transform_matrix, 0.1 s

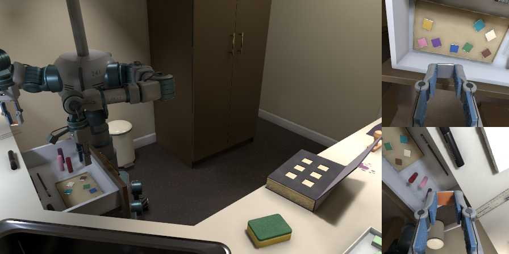R 383 -204 290, -1 0 -100, 0 -100 0, 25. L 503 42 174, 1 0 -100, -80 -59 -1, 25. Base. Camera 1404 284 743, -88 14 -46, 15 99 0
right matrix: 1.000 0.003 -0.012 0.383 0.003 -1.000 0.003 -0.204 -0.012 -0.003 -1.000 0.290; gripper: 0.025
left matrix: 0.593 -0.805 0.013 0.503 -0.805 -0.593 -0.001 0.042 0.009 -0.010 -1.000 0.174; gripper: 0.025
base: 0.000 0.000 0.000

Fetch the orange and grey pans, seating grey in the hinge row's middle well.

right gripper: 0.015
left matrix: 0.718 -0.696 0.003 0.487 -0.696 -0.718 0.003 0.064 0.000 -0.004 -1.000 0.195; gripper: 0.015
